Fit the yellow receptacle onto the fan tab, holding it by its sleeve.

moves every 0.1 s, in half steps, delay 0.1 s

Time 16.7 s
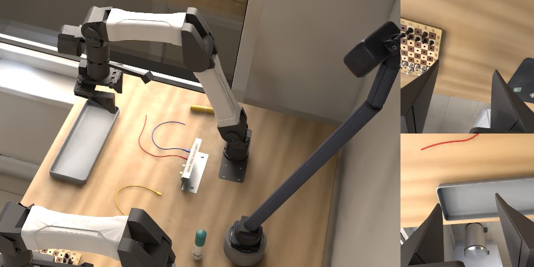C547 R477819564501600499483499402075 L452820419501600501483501401075

hold
R509498485500502500500
R524498463500506500500
R542498432499510498500
R562498397498514497500
R571494375496518498500
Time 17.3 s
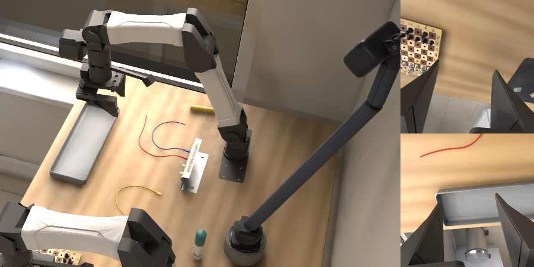C547 R481820558504600498481499402075 L452820419501600501483501401075

R578494363496522498500
R579500361495528496500
R579508361494530494500
R578516359494532494500
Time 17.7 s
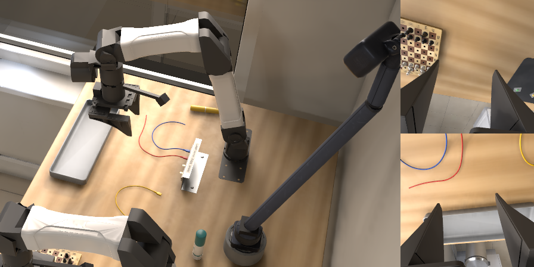C547 R491820543507600497478499403075 L452820419501600501483501401075

R577520362494532494500
R578526363494534494500
R576532364494534494500
R573544374495532492500
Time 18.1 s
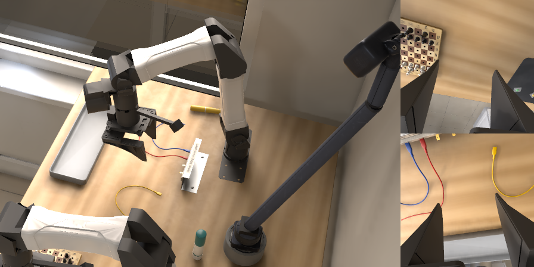C547 R504824523512599496469500405075 L452820419501600501483501401075

R566560388496530491500
R548564409499526491500
R531562434
R513548454
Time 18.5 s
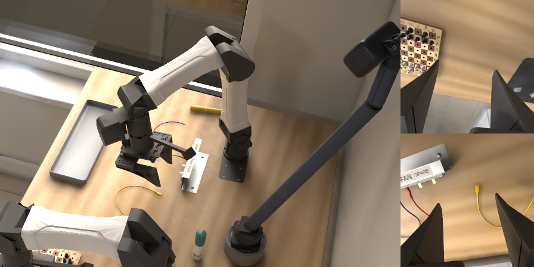C547 R513830512517598496462502407075 L452820419501600501483501401075

R502536470497512499500
hold
hold
R500516493498504497460
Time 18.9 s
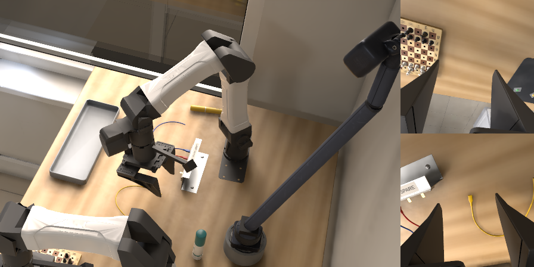C547 R513834508515599494458501409075 L452820419501600501483501401075

R497530499498502497460
R494548509498500497460
R486566519502500499471
R480576525503500501500
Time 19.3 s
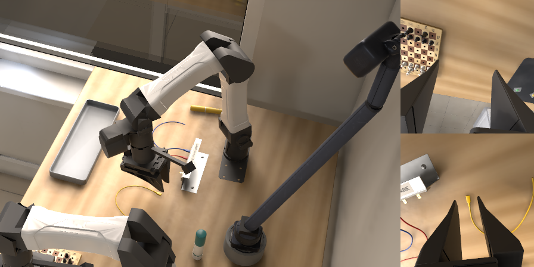C547 R512836508515599494457501410019 L452820419501600501483501401075

R476566522502500503500
hold
hold
hold
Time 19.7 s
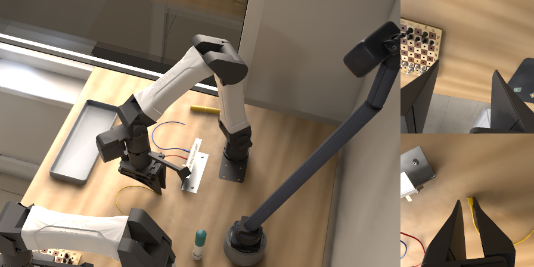C547 R511843511516599494456502410018 L452820419501600501483501401075

R490522507506504501500
R491526508506510498500
R491530508508512497500
R489534509508514497500
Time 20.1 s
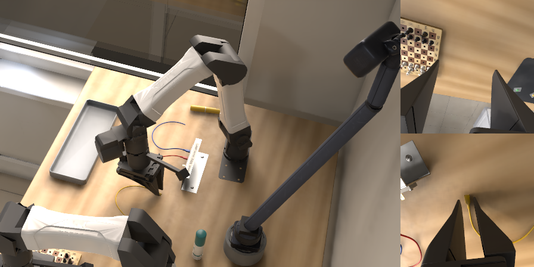C547 R509844510514599494456501410018 L452820419501600501483501401075

R488530508509512499500
R490528507507510500500
hold
hold
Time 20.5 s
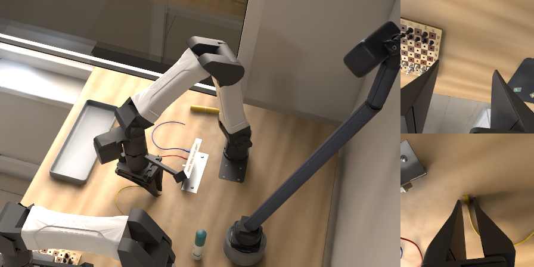C547 R509846511514599495453502412018 L452820419501600501483501401075

R494520506506502501492
R493514504504500502500
R494514506504498502500
hold
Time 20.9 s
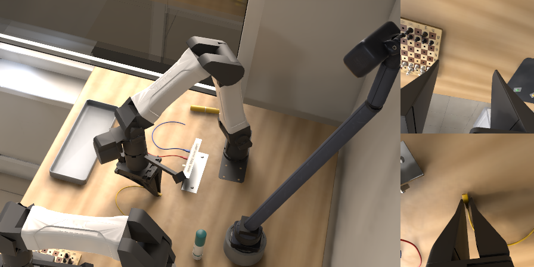C547 R508846510514599494452501412010 L452820419501600501483501401075

hold
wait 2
R497514509506498501490
hold
hold
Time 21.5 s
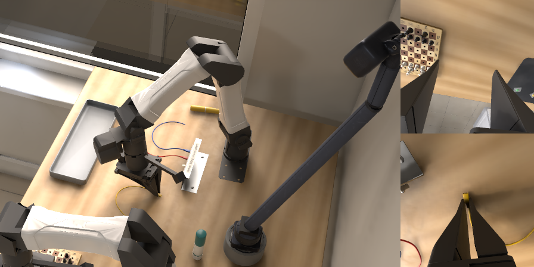C547 R508846510514599494452501412006 L452820419501600501483501401075

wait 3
R495498510504498502500
R493470514501494504500
R492446532499488506500
R494430561497480507500
R502426592494472506500
R519442617495464503500
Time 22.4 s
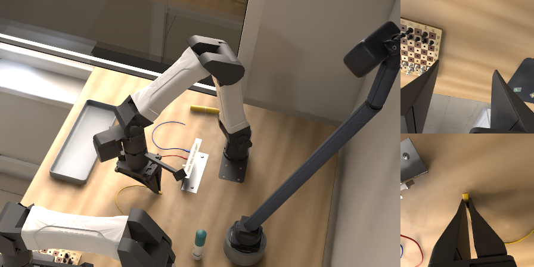C547 R508843512515599494454501411006 L452820419501600501483501401075

R536468622496462501500
R550496606498462501500
R561512575498466501500
R559510536496476501500
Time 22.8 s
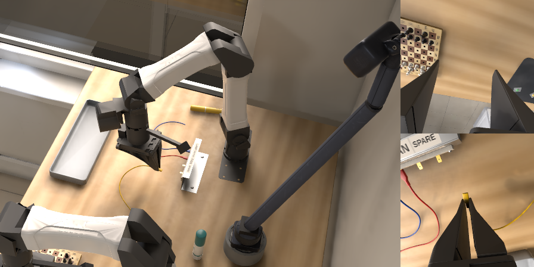C547 R508837526511599492462497407006 L452820419501600501483501401075

R540502507492484503500
hold
hold
hold
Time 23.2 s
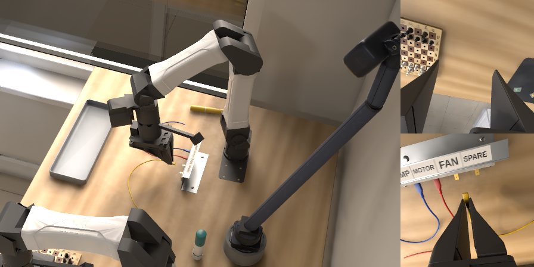C547 R516838530514599492471496404006 L452820419501600501483501401075

R503500493
R506502498499496503500
R510504505505494504500
R514504510508494505500
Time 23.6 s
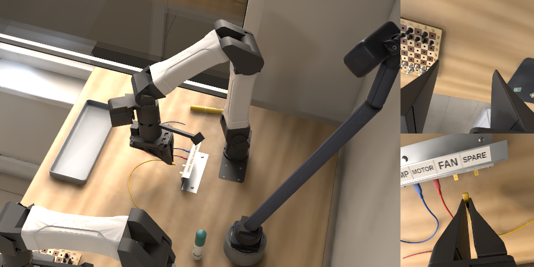C547 R516838530513599491471496404006 L452820419501600501483501401075

R515506509509492503500
R515506509
R513504508508492505500
R510504505
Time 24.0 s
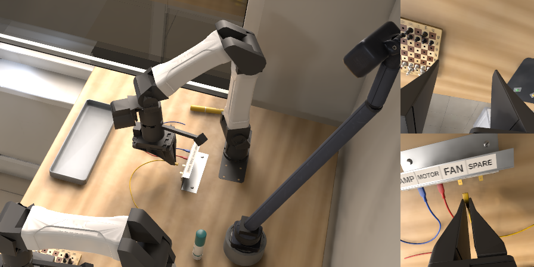C547 R518839531514599494473498404006 L452820419501600501483501401075

hold
hold
hold
hold
R505500497497498502500
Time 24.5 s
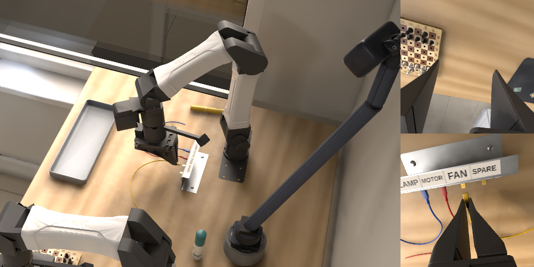C547 R519839531514599496474500403006 L452820419501600501483501401075

R511498491494500502500
R514498489491500501500
R518496488
R523496487491500497500
R530494488491500494500
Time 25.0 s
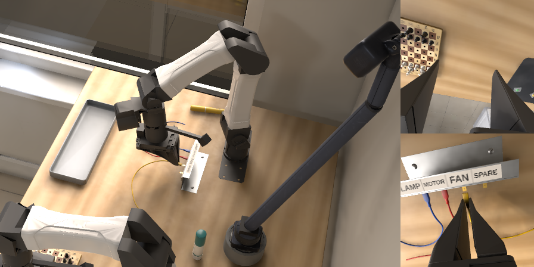C547 R520839531514599495474498403006 L452820419501600501483501401075

R541492490493500486500
R551488491492500481500
R553486489493500478500
hold
R551486491
hold
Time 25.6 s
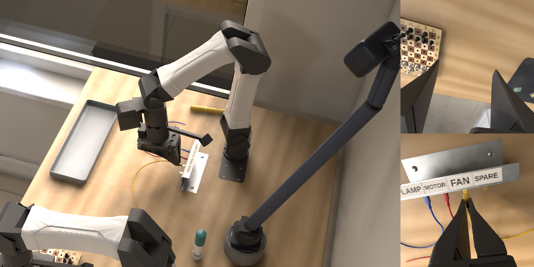C547 R521839531514599494474498403006 L452820419501600501483501401075

R554486491493500478500
R574480492495500470500
R597476494495500460500
R617468496496502450500
R636460497498504439500
R658450497499504429500
R681440496498506416500
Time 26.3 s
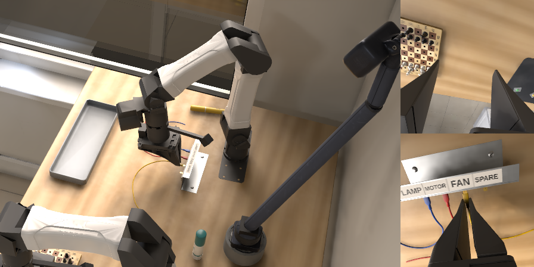C547 R522839530514599494474498403006 L452820419501600501483501401075

R700426496499506403500
R720412493497508392500
R735398488496510383500
R750388481493514376500
R751380471489518373500
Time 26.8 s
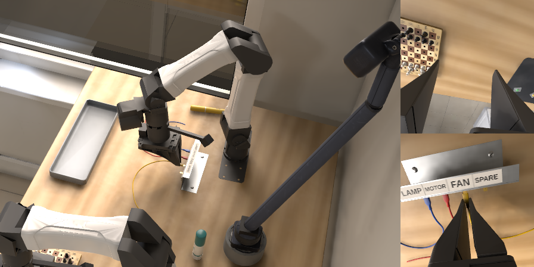C547 R523839530515599494474498403006 L452820419501600501483501401075

R749376464485522371500
R746374464
R746374464483522371500
hold
hold
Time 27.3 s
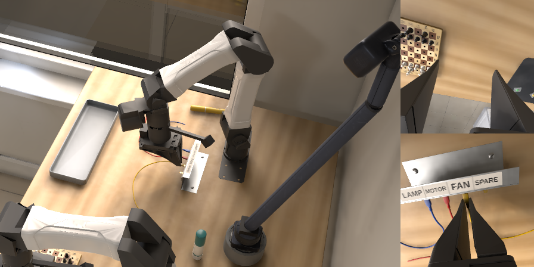C547 R524839530515599494474498403006 L452820419501600501483501401075

R735386480489510376500
R729394489492502381500
R735388480487504377500
R742380469481510372500
R742378464481516369500
R741376463482522366500
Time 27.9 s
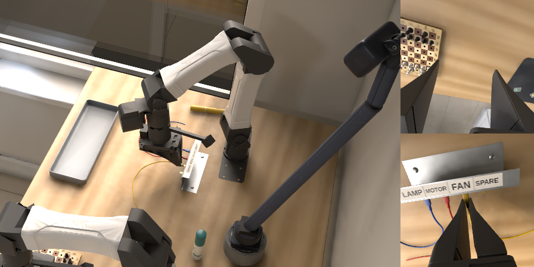C547 R524839530515599495477498403006 L452820419501600501483501401075

R743378463483528368500
R747378466486532368500
hold
R747380466
R748380470486526373500
R745382474488520374500
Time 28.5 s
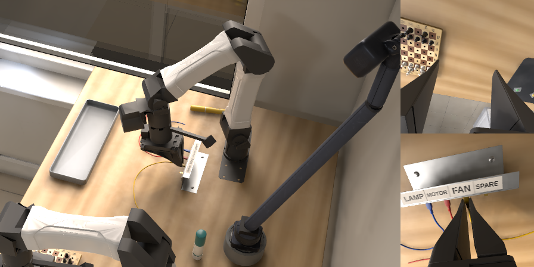C547 R525839530516599494474499403006 L452820419501600501483501401075

R743382470485518374500
R741380467484520372500
hold
R740380465
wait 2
R719398470484516384500
R695414473486514397500
R670430475485510412500
R647446476487508425500
R624462481487506437500
R599474483489504450500
R571484487490502463500
R542492492493500478500
R512498492495500492500
R481502496497498507500
R451504498499498520500
R426508500501498531500
R422508501502498532500
hold
R444506498500498522500
R465504497499498513500
R484500498499496503500
R502498499498496497500
R506498498498496494500
hold
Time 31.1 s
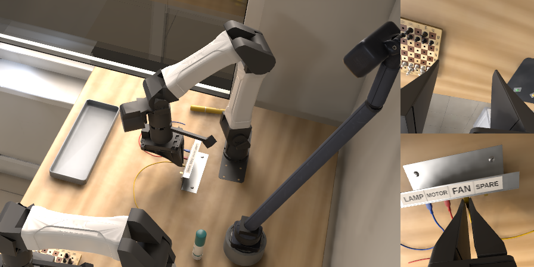C547 R522839530512599495474498404006 L452820419501600501483501401075

hold
R502500499499498496517
hold
hold
R500498500499498498500
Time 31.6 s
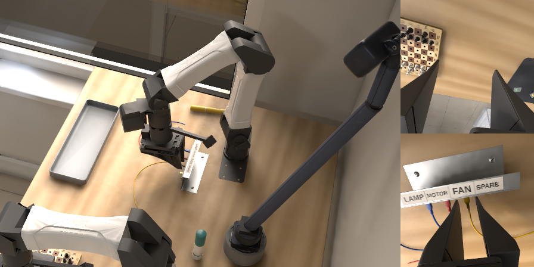C547 R523839530513599495474498403023 L452820419501600501483501401075

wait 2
R497492499
R484458508499500503500
R469420518502500506500
R450396523502500503500
R441388527504500499500
R459410525
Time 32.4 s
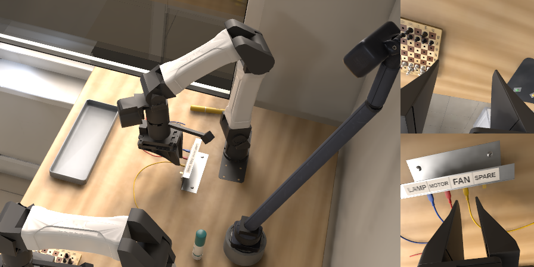C547 R519834531511599494473498404023 L452820419501600501483501401075

hold
hold
R519492514506496484500
hold
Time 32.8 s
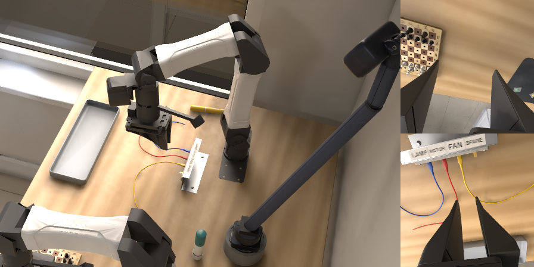C547 R513823533509599495473497404023 L452820419501600501483501401075

hold
hold
hold
hold
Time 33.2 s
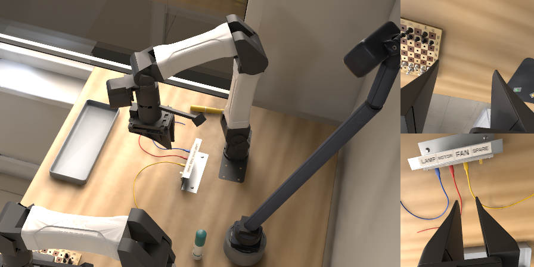C547 R515823533513599496474499403023 L452820419501600501483501401075

hold
hold
hold
hold
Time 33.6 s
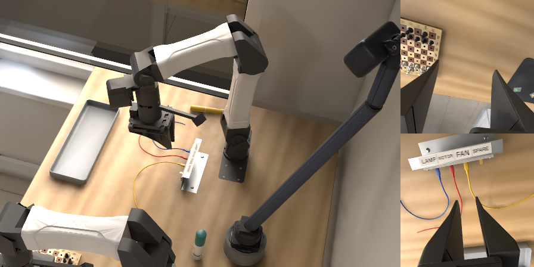C547 R515823533514599496474499403023 L452820419501600501483501401075

hold
hold
hold
hold
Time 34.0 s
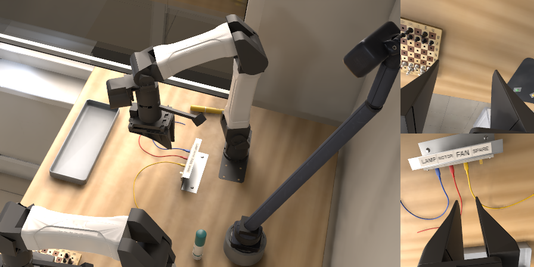C547 R515823533514599496474499403023 L452820419501600501483501401075

done
